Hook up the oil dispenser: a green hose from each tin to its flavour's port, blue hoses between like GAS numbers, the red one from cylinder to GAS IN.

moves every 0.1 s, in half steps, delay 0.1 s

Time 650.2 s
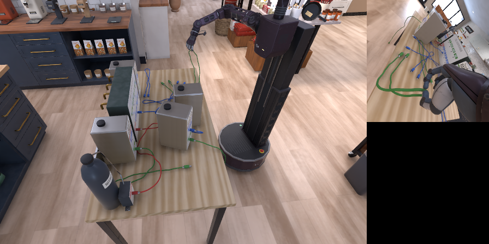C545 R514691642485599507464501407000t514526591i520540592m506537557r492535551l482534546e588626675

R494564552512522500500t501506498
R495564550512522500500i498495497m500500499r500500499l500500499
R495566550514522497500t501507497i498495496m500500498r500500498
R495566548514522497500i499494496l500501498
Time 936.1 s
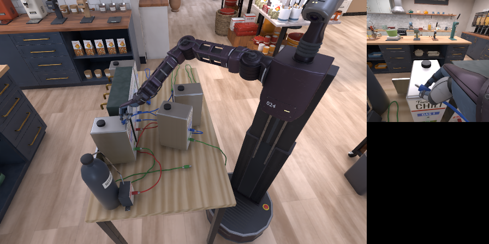C545 R429671419483578440405503531003t515528604i513550606m505538552r492536547l482535543e506605474

R561520490498526480500t500528487i505473486
R553542488502532479500t502530485i506470484
R544556483504538479500
R534566485504542481500
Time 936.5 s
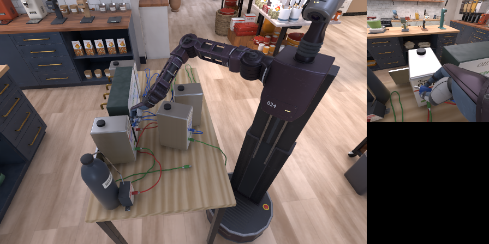C545 R441676418482580443414515549003t511529604i514550606m505538552r492536547l482535543e508604477

R525570491504546481500t506530486
R514574499501550484500t507526488i505473486
R505574507498554488500t508528487i505471485
R497574515494554491500t509530486i506470484e475528446
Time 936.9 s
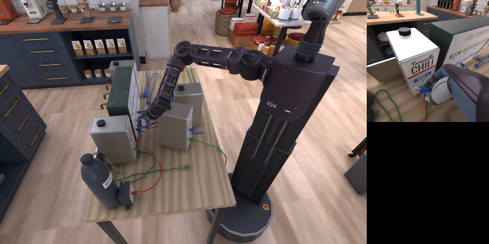C545 R445690417474583451437524574003t510529604i513550606m505538552r492536547l482535543e502609468

R490572522491556496500t508530485e477528441
R488562521489552498500e482530447
R490554520492546500500e490532459
R493542516494534499500e494528469
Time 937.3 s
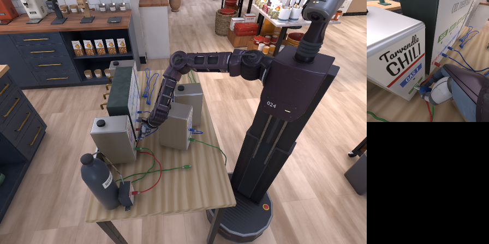C545 R442705421460581458469531590003t511529604i513550606m505538552r492536547l482535543e497615457

R496528511496524501500
R499514506498514500500t506527487i505474486
Rt506519492i504481492
R502500500t505515495i502486495
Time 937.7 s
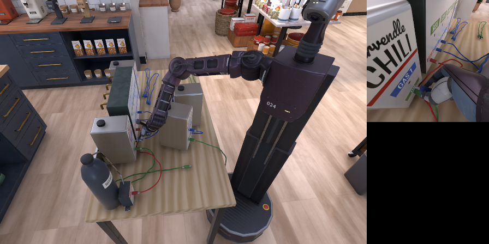C545 R440710423454580462483534593003t512528604i513550606m505538552r492536547l482535543e496619452

hold
hold
R498496498500504500500
R493494495500508500500
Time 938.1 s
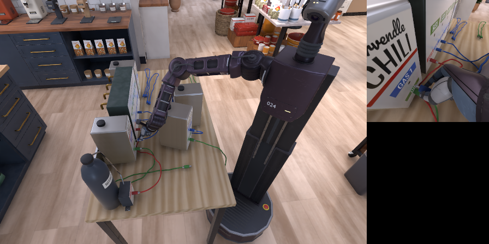C545 R440710423454580462483534593004t514528604i513551606m505538552r492536547l482535543e496620451

R491492494500508500500
R493492493500508500500
hold
R500496498
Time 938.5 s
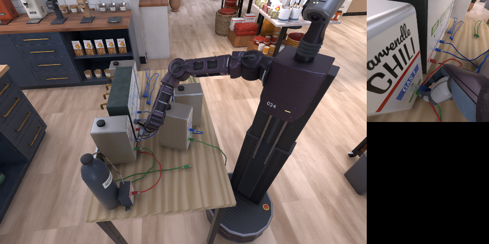C545 R438709423452580465489534593004t514528604i513551606m505538552r492536547l482535543e496620450

hold
hold
hold
hold
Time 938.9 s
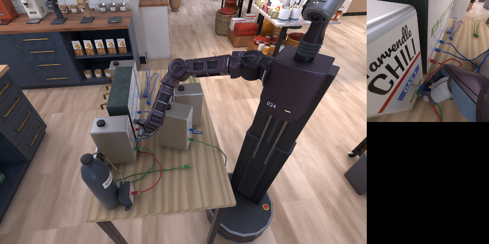C545 R438709423452580465489534593003t515529604i513551606m505538552r492536547l482535543e496620449

Rt501514495i503484494
hold
hold
hold
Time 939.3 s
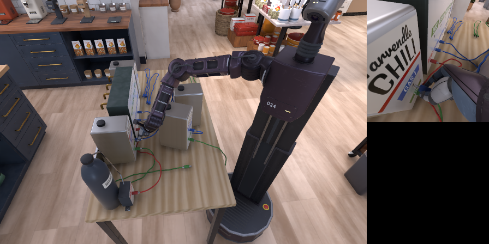C545 R438709422452580465489534593004t514528604i513551606m505538552r492536547l482535543e496620449

hold
hold
hold
hold
hold
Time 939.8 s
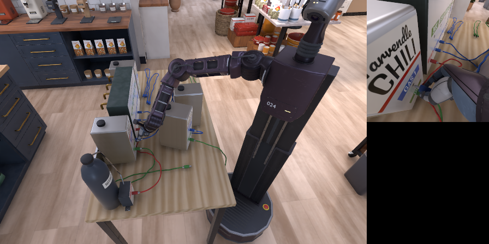C545 R438709422452580465489534593004t514528604i514551606m505538552r492536547l482535543e496620449

hold
hold
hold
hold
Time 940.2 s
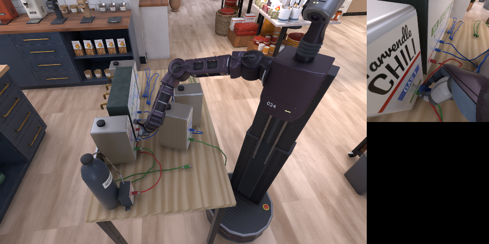C545 R438709422452580465489534593004t514528604i514551606m505538552r492536547l482535543e496620449

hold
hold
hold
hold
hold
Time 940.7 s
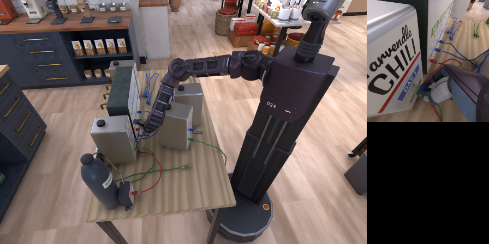C545 R438709422452580465489534593004t514528604i514551606m505538552r492536547l482535543e496620449

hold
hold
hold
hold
R502496500500502498500
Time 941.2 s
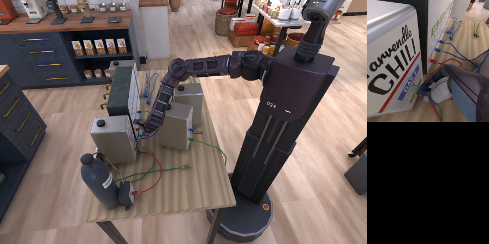C545 R438709422452580465489534593004t514528604i514551606m505538552r492536547l482535543e496620449

R502496500501504496500
R502496500501504496500
R502498498501504496500
hold
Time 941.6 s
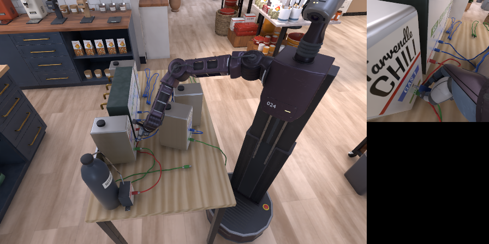C545 R438709423453582466491534594004t514528604i514551606m505538552r492536547l482535543e496620449

Rt503515495
hold
hold
hold
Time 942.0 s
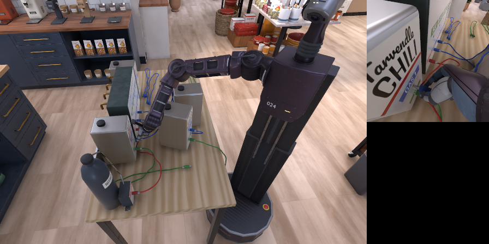C545 R438709422454582467493534594004t514528604i514551606m505538552r492536547l482535543e495620448

hold
hold
hold
hold
hold
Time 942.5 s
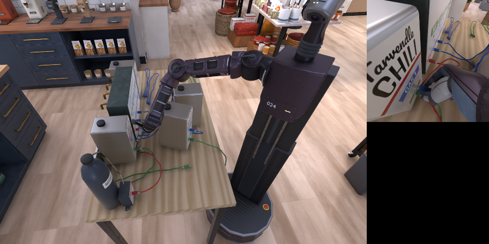C545 R438709422454582467493534594004t514528604i514551606m505538552r492536547l482535543e495620448

hold
hold
hold
hold
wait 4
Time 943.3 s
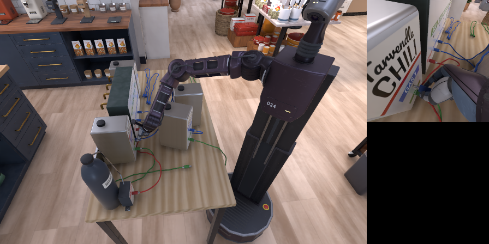C545 R438709422454582467493534594004t514528604i514551606m505538552r492536547l482535543e495620448

hold
hold
hold
hold
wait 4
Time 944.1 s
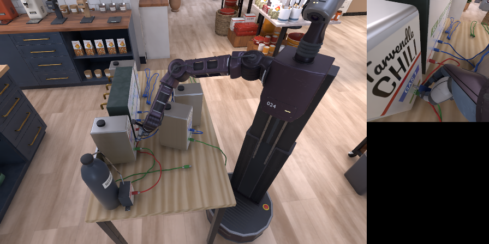C545 R438709422454582467493534594004t514528604i514551606m505538552r492536547l482535543e495620448

hold
R504498499501502496500
R504498499500502492500
R502496500500504492500
R502496500500504492500
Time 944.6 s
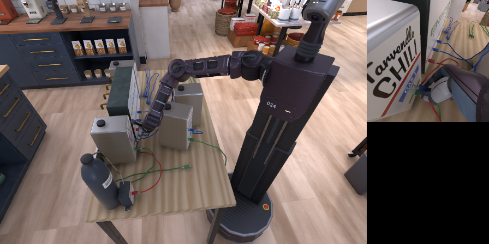C545 R438709423456584468495533594004t514528604i514551606m505538552r492536547l482535543e495620448

hold
hold
hold
hold
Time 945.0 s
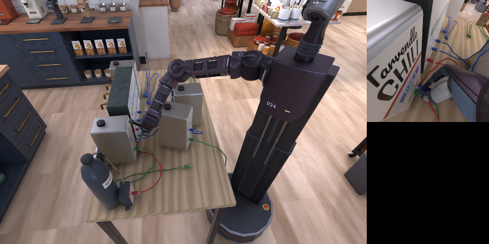C545 R438708423458585469497533594004t514528604i514551606m505538552r492536547l482535543e495620447

hold
hold
R502498502
hold
hold
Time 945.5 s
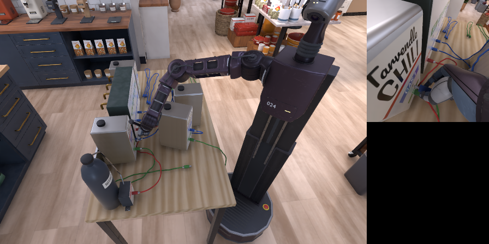C545 R438708423458585469497533594004t514528604i514551606m505538552r492536547l482535543e495620447

hold
hold
hold
hold
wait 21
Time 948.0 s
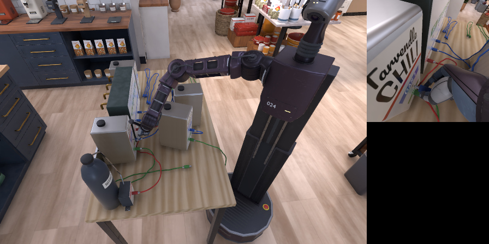C545 R438708423458585469497533594004t514528604i514551606m505538552r492536547l482535543e495620447

R502498498500500502500
R497498496501500504500
R495500497
R493500497
R493498497
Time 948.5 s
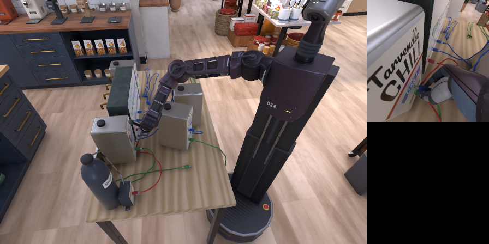C545 R437708422457585469497533594004t514528604i514551606m505538552r492536547l482535543e495620447

R491498498
R489498498t504516494i502483493
R489498498t505519493i503480492
Rt506522491i504477490
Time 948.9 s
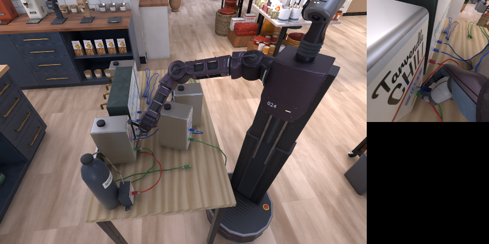C545 R435708422457585469497533594004t512528604i513551606m505538552r492536547l482535543e495621445

Rt507525489i505474488
Rt508527488i506472486
Rt508529485i506469483
hold
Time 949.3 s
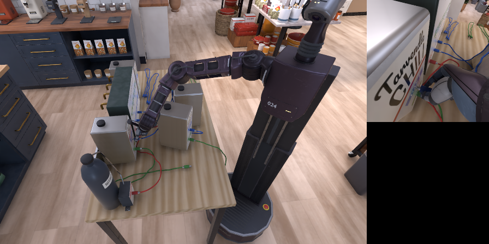C545 R435708423457585469497533594003t512529604i513551606m505538552r492536547l482535543e495621445

R497498494
R501496494t508529486
R500496492
R497498493
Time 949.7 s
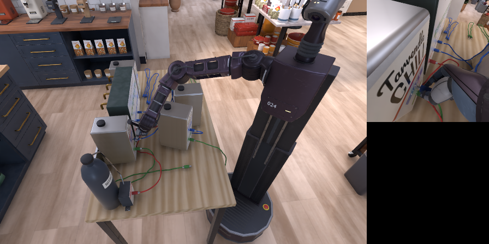C545 R435708422457585469497533594003t513529604i513551606m505538552r492536547l482535543e495621445

R493498493498500502500
R489498494
hold
R491498496
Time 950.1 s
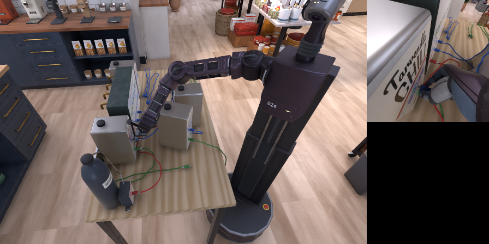C545 R435708422457584469497533594002t514530604i513551606m505538552r492536547l482535543e495621445

hold
hold
hold
R500498500t503515495i503483494
R504498501t500499500i500499500
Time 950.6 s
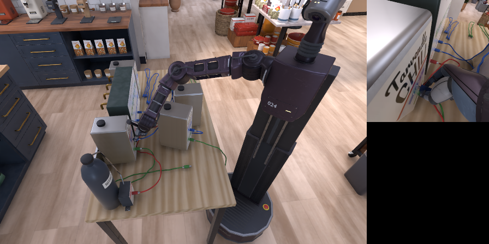C545 R435708422457584468497533594002t514530604i513551606m505538552r492536547l482535543e495621444

R502498502t500498500i500502500
R502498502t500497500i500504500
Rt500493500i500507499m500500502r500500501l500500501
Rt500492500i500507499m500497504r500497503l500498504
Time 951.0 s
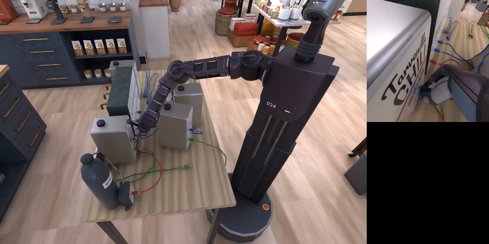C545 R435708422456584468497534594007t514526604i513555606m505538552r492536547l482535543e495620446

Rt499495500i500503499m500500505r500498505l500499503
Rm500500505r500499503l501499505
Rm500500505r500500502l501499503
Rm500500505r500501503l501499503
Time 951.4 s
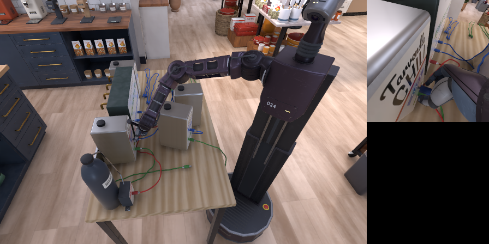C545 R435708422456584468497534594015t513520604i513559605m505537558r492534551l482534547e495620446

Rm500499503l500499502
Rm500500502r500501503
Rr500500502l500500501
R506500499
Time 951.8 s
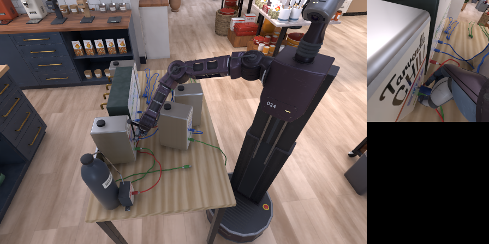C545 R435708422456584468497534594015t513520604i513559605m505536562r492535554l482532549e495620446

R512500500500498502500
R521500502501496504500
R525500505499494506500
R525502505499494506500
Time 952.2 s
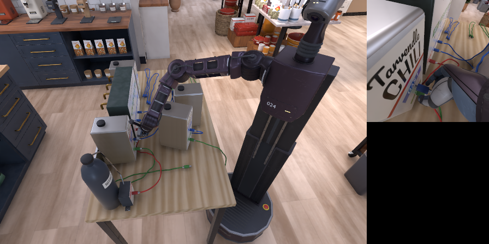C545 R437708422455583468494533594015t513520604i513559605m505536562r492534555l482533550e495620447

R523502502499494506500
R516500501
hold
R504500499500498500500
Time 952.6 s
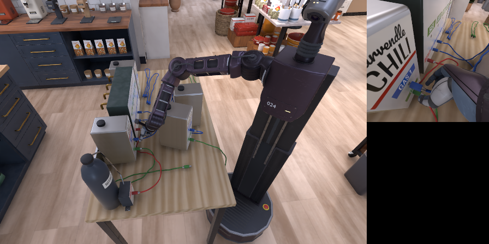C545 R441708423454582466490534594015t513520604i513559605m505536562r492534555l482533550e496619451

hold
hold
R500498500
R500500502t500505500i500497500
R500500500
